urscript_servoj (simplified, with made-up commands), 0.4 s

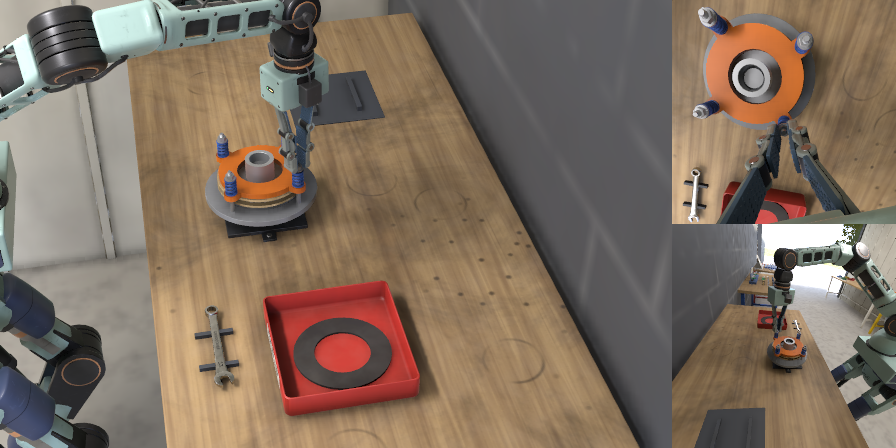R joints 44 50 68 80 -46 80 -94, 584 -56 145, 0 1 -100, 88 47 0, 13. Torso joints 329. Base. Camera 363 -1563 1231, 14 76 -63, 98 -19 -1
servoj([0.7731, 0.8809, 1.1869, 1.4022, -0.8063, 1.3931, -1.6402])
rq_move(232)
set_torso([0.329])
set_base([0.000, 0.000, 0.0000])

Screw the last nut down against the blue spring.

servoj([0.6984, 0.7925, 1.0099, 1.3960, -0.6649, 1.3247, -0.7534])
rq_move(240)
set_torso([0.331])
set_base([0.000, 0.000, -0.0003])
